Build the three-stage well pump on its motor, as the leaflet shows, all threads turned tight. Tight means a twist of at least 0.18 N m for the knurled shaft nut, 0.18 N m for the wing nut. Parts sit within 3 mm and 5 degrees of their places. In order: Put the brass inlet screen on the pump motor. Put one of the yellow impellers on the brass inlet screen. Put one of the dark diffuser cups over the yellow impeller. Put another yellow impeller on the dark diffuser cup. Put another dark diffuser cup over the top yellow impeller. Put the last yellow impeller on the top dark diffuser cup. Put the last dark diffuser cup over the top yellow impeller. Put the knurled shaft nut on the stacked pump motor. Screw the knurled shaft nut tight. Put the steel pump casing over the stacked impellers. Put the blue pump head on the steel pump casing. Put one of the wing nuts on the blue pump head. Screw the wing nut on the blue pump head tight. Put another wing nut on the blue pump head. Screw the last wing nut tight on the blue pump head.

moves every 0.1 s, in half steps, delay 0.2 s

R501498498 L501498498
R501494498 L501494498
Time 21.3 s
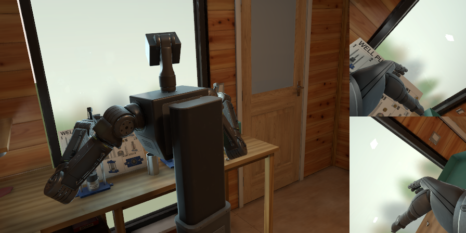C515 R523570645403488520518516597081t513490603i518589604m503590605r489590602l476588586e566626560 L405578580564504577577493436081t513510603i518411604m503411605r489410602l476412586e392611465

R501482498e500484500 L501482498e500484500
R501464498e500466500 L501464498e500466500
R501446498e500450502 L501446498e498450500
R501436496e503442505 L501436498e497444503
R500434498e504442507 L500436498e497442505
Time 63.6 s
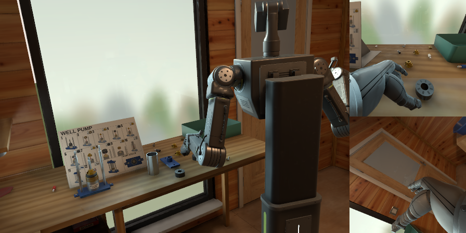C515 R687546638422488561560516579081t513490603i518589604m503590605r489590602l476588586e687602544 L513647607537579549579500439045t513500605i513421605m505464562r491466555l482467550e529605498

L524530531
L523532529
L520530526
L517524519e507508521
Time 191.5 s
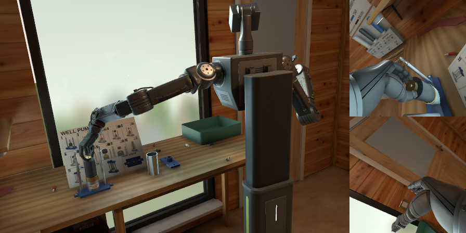C515 R653543683413488549547516587081t513490603i518589604m503590605r489590602l476588586e668600590 L389617546500600500559500581023t513481605i520445606m505445606r492466555l482467550e461551521

Lt505458477i497522490m499523487r500500497
L502498500500512500500t505460478m499521488l500500498e502496491
L502498500500534500500t505459477i495522490m499523487r500500498l501500498
L501498498500556500500i491517492m499524486r500500498
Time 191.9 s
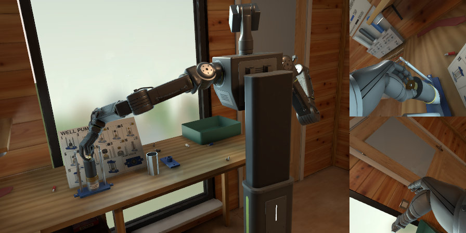C515 R653543683414488549547516587081t513490603i518589604m503590605r489590602l476588586e668600590 L389617546500600500559500581017t513478604i524448604m505447605r492467553l482467548e461551521

L501498496500568500500i492518492r500500498l500500498e536516444
L504498493500572500500i497522490r500500498l500500498
L506498492500574502500e543536449
L503498495500576502500t500460477m499524486r500500498l500499498e549548454
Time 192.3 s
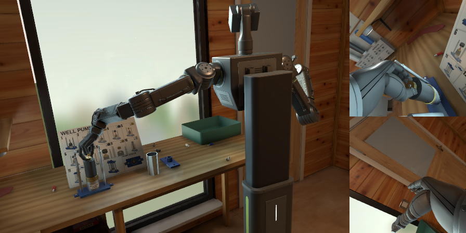C515 R653543684413488549547516587081t513490603i518589604m503590605r489590602l476588586e668600590 L389617546500600500583500556017t517477604i520447605m505447606r492467551l482467546e466553513

L503498495500576502500e547550462
L503496497500562502500t495461478i500523490m500522487r500499498
L503496497500540502500t492461478i501524490l500499499
L503496497
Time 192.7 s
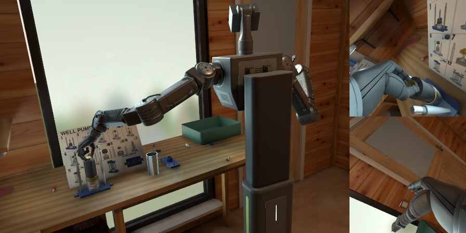C515 R653543683413488549547515587081t513490603i518589604m503590605r489590602l476588586e668600590 L389617546500600500598500518015t524476603i516446605m503450605r492467549l482466544e473559507

Lt489462479i498523490r500499499l500499499
hold
Lt488461478
Lt492467485i497517493m501517490
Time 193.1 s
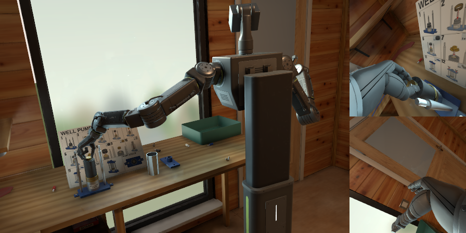C515 R653543684413488549547516587081t513490603i518589604m503590605r489590602l476588586e668600590 L389617546499600500599501510015t523476604i521447605m503450605r492465547l482465543e474560506

Lt496488497i498505498m501506497
Lt502500500i498499500m500500499
Lt502501499i498498500m500499500
Lt502501499i499499500m500498500
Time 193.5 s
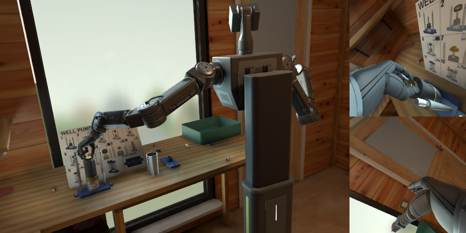C515 R653543684413488549547516587081t513490603i518589604m503590605r489590602l476588586e668600590 L389617546499600500599501510018t521478605i521446605m503449605r492465547l482465543e474560505

Lt500501499i499498500m500498500
Lt498504500i499495500m500493500r500500501l500500501
Lt493507501i499491500m501490500r500501503l500502502
Lt492505501i500493500l501502505
